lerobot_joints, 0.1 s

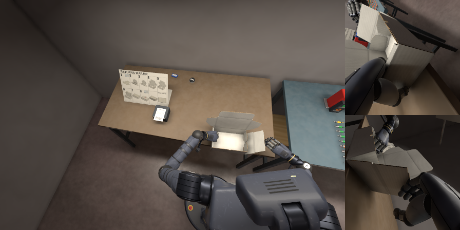R joints -13 24 9 97 109 -59 -124, 463 -238 941, 72 38 -58, 3 82 57, 27, tips 15 26 124, 21 67 125, 4 68 125, -13 68 122, -28 70 109. L joints 6 30 -27 103 54 -56 -77, 463 129 862, 45 0 -89, 1 100 0, 3, tips 16 -42 122, 21 -60 124, 4 -60 124, -13 -59 121, -27 -61 110. Torso joints 829. Base. Camera 44 220 2022, 42 19 -89, 23 -97 -10
{"right_j1.pos": -12.8, "right_j2.pos": 24.5, "right_j3.pos": 9.5, "right_j4.pos": 97.2, "right_j5.pos": 109.1, "right_j6.pos": -58.7, "right_j7.pos": -124.2, "right_grip.pos": 28, "right_thumb_x.pos": 14.7, "right_thumb_y.pos": 26.0, "right_thumb_z.pos": 124.2, "right_index_x.pos": 20.7, "right_index_y.pos": 67.4, "right_index_z.pos": 125.3, "right_middle_x.pos": 3.8, "right_middle_y.pos": 67.7, "right_middle_z.pos": 125.2, "right_ring_x.pos": -12.5, "right_ring_y.pos": 67.7, "right_ring_z.pos": 121.5, "right_little_x.pos": -27.8, "right_little_y.pos": 69.7, "right_little_z.pos": 109.4, "left_j1.pos": 5.6, "left_j2.pos": 29.7, "left_j3.pos": -27.2, "left_j4.pos": 103.2, "left_j5.pos": 53.5, "left_j6.pos": -55.7, "left_j7.pos": -76.8, "left_grip.pos": 3, "left_thumb_x.pos": 16.3, "left_thumb_y.pos": -41.9, "left_thumb_z.pos": 121.7, "left_index_x.pos": 20.6, "left_index_y.pos": -60.5, "left_index_z.pos": 124.0, "left_middle_x.pos": 3.7, "left_middle_y.pos": -59.7, "left_middle_z.pos": 123.6, "left_ring_x.pos": -12.5, "left_ring_y.pos": -59.0, "left_ring_z.pos": 121.2, "left_little_x.pos": -27.2, "left_little_y.pos": -60.9, "left_little_z.pos": 109.6, "t1.pos": 828.9, "forward.pos": 0.0, "left.pos": 0.0, "turn_left.pos": 0.0}

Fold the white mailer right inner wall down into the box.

{"right_j1.pos": -13.2, "right_j2.pos": 23.5, "right_j3.pos": 6.3, "right_j4.pos": 102.7, "right_j5.pos": 104.1, "right_j6.pos": -54.2, "right_j7.pos": -119.7, "right_grip.pos": 28, "right_thumb_x.pos": 14.8, "right_thumb_y.pos": 25.9, "right_thumb_z.pos": 124.2, "right_index_x.pos": 20.7, "right_index_y.pos": 67.5, "right_index_z.pos": 125.3, "right_middle_x.pos": 3.8, "right_middle_y.pos": 67.7, "right_middle_z.pos": 125.2, "right_ring_x.pos": -12.5, "right_ring_y.pos": 67.7, "right_ring_z.pos": 121.5, "right_little_x.pos": -27.8, "right_little_y.pos": 69.9, "right_little_z.pos": 109.4, "left_j1.pos": 5.5, "left_j2.pos": 29.7, "left_j3.pos": -27.2, "left_j4.pos": 103.2, "left_j5.pos": 53.8, "left_j6.pos": -55.6, "left_j7.pos": -77.0, "left_grip.pos": 0, "left_thumb_x.pos": 17.5, "left_thumb_y.pos": -68.0, "left_thumb_z.pos": 107.7, "left_index_x.pos": 20.3, "left_index_y.pos": -45.9, "left_index_z.pos": 118.7, "left_middle_x.pos": 4.3, "left_middle_y.pos": -50.7, "left_middle_z.pos": 119.0, "left_ring_x.pos": -12.3, "left_ring_y.pos": -55.3, "left_ring_z.pos": 119.7, "left_little_x.pos": -27.1, "left_little_y.pos": -61.1, "left_little_z.pos": 109.5, "t1.pos": 829.0, "forward.pos": -0.2, "left.pos": 0.0, "turn_left.pos": 0.0}
